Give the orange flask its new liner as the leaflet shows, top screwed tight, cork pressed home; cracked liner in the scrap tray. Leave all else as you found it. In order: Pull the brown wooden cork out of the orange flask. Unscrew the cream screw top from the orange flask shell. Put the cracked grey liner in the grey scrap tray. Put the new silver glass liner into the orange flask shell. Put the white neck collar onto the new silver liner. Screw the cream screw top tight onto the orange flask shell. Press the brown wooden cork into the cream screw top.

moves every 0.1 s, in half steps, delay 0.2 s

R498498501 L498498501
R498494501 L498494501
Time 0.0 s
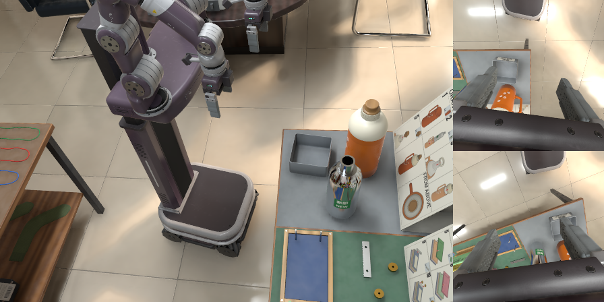C552 R467728469499600500532500595094e413630484 L497721528499600500532500595094e451630565

R498480501e500482500 L498480501e500482500
R498464501e500464500 L498464501e500464500
R500452500e498456501 L500452500e500456500
R500448500e496458500 L498448501e497458502
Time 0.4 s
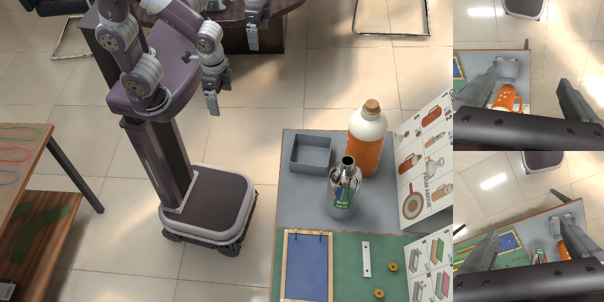C552 R467724469499600500532500595094e413626484 L497717528499600500532500595094e451626566

R498454501e498458501 L498454501e498458501
R498456501e500458500 L498456501e500458500
R498462501e502458499 L500462500e502458499
R498474501e508464497 L500476500e505464497
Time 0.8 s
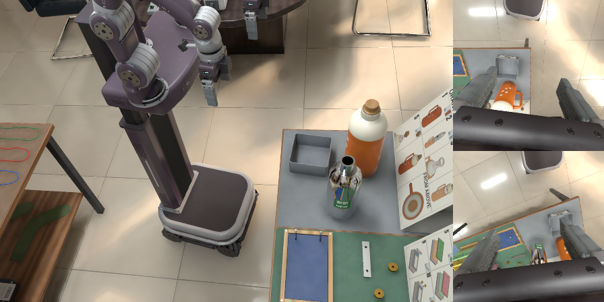C552 R467714469499600501532500595094e412617484 L497707528499600500532500595094e451617566

hold
R501498502
hold
hold
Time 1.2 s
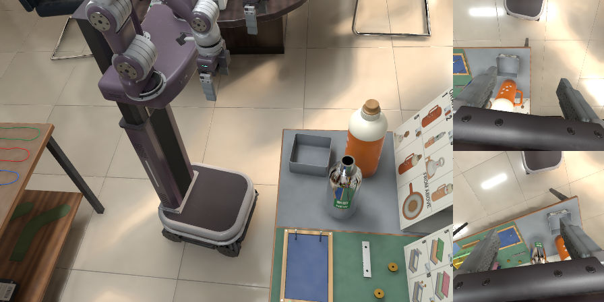C552 R467711469499600501532500595094e414613484 L497704528499600500532500595094e451613565

hold
B503499503
B514498512
B529496524
B542494535
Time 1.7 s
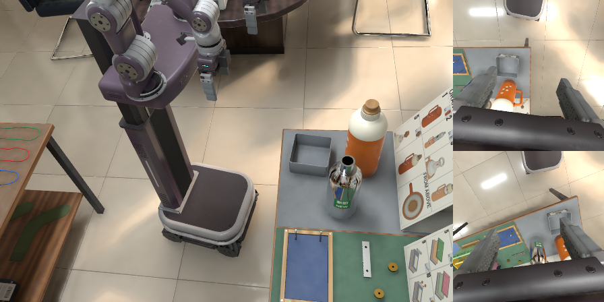C552 R469710469500600500531500595094e416613483 L498704529500600500531500595094e453613565

B549493541
B549493541
L501498502 B543494536
B530496526
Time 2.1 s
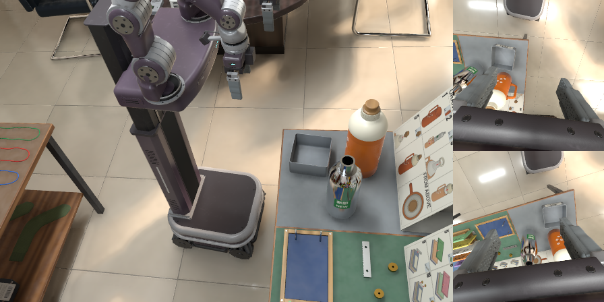C552 R492711467499600500522500598094e440613475 L515704529499600500521500598094e467613561

B514498512
hold
hold
hold
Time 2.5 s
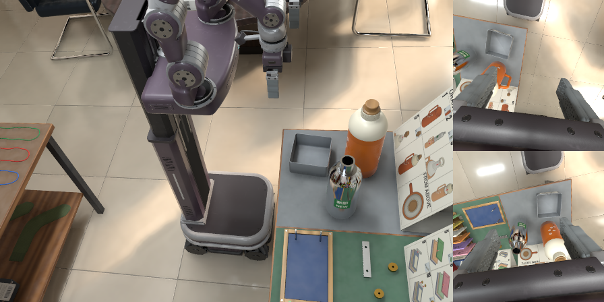C552 R506711467499600500515500599094e448613473 L525704531499600500515500599094e472613561

hold
hold
hold
hold
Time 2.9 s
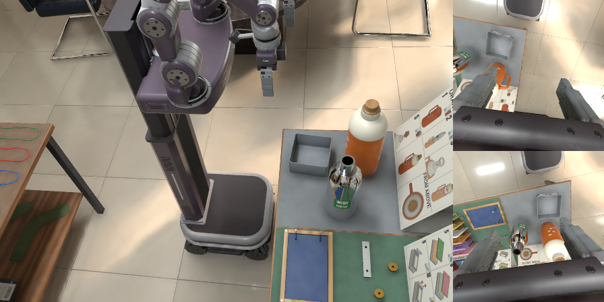C552 R505711467499600500516500599094e450613473 L524704531499600500515500599094e473613560

hold
R509506504500498496500 L503512501499500498500
R532518506499496491500 L517530496497498495500
R560532509499492487500 L535552492496498493500
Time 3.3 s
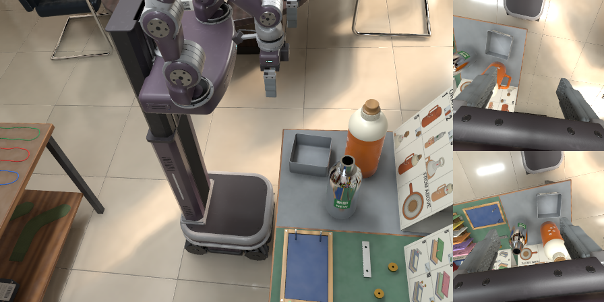C552 R505711468500600500515500599094e451613473 L524704531499600500515500599094e474613559

R581542512498490482500 L546570490496498490500
R592548515498490478500 L550582489494496487500
R594550514498490471500 L552584488493496485500
R595548515497490447500 L550584489493498485500
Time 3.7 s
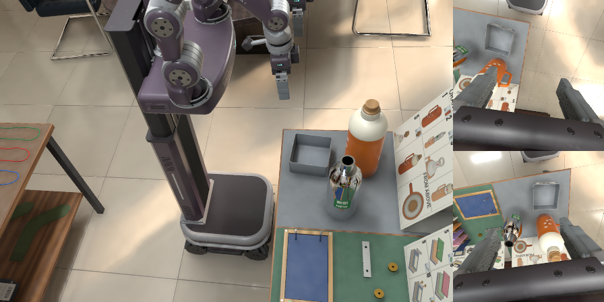C552 R522720470512599499509500600094e464615473 L533719529505600497513502599094e484617555

R598542516498492426500 L549584488492498479500
R596534517499492416500 L554584487484498463500
R593530516499494420500e590556504 L559580481474500448500
R590536519498494444500 L562576482471500436500
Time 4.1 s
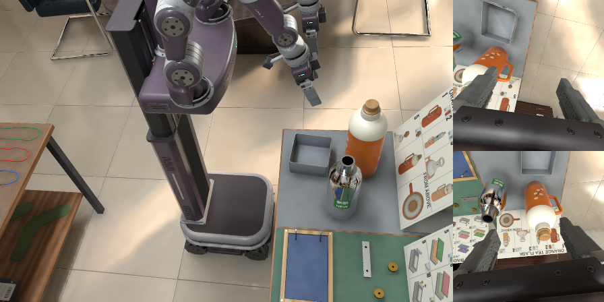C552 R541729473548588500503499600094e477622473 L544736527517598492512506599094e498625549

R589542517498494471493 L563574484469500429500
R583546516499494484500 L562572489472504430500
R575542514500496488488 L554570487480516439500
R554530511499496491500 L544574484498538456500
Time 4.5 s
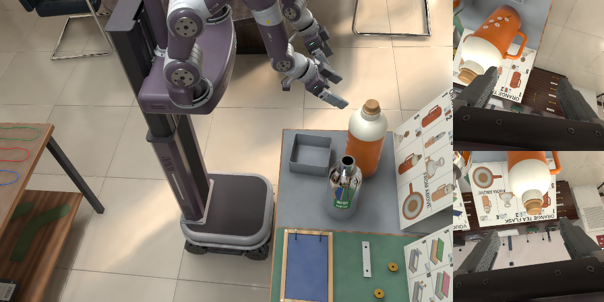C552 R561738477574567502498499600087e496636474 L558753523558577474518519596094e515645543

R534518509 L539582483514556470500
R515508505 L537584484519564481500
L537584484517566487471
R498498501 L535580485512564492500
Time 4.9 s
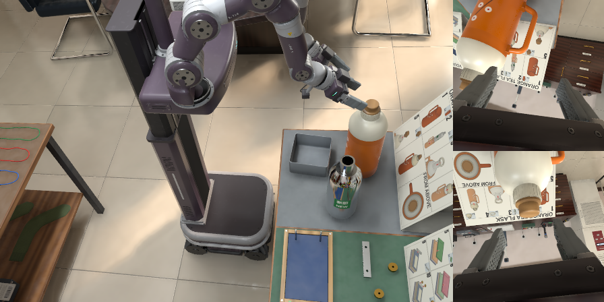C552 R572745479577564503496500600075e503643475 L569771519566560454551509585094e529670548

L530574488508560497460
L522556493506546501481
L512536497503530501500
L504514500502514499500
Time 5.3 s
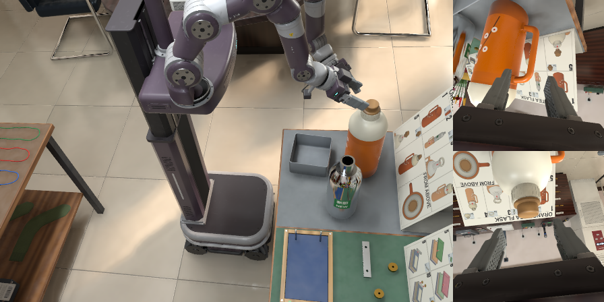C552 R572745479577563503496500600075e503643475 L577788515543562434584500555046e536687557

hold
L497498499
hold
hold
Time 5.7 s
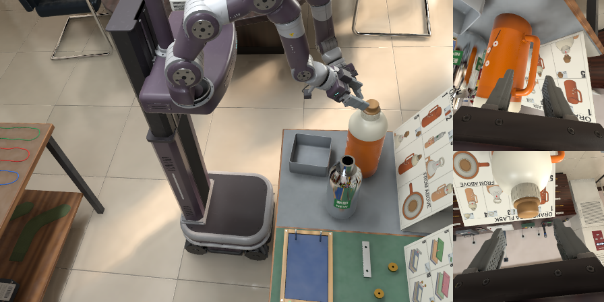C552 R572745479577563503496500600075e503643475 L578791515536562431589500546046e537690558

hold
L498496501
R496496500
L497496499
